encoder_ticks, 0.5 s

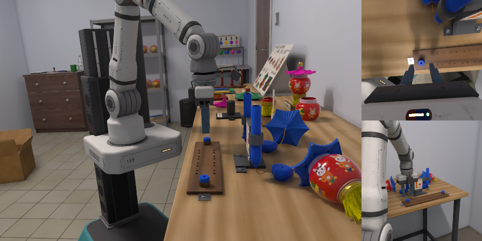R joints -10 11 116 0 53 -40, 484 70 62, -1 0 -100, 76 -65 0, 40. Torso joints 327. Base. Camera 1090 -415 287, -81 53 -25, 56 82 -6
1940,2177,3372,2045,2648,1599,40,327,0,0,2048

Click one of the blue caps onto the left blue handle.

1936,2196,3390,2044,2609,1602,40,327,0,0,2048
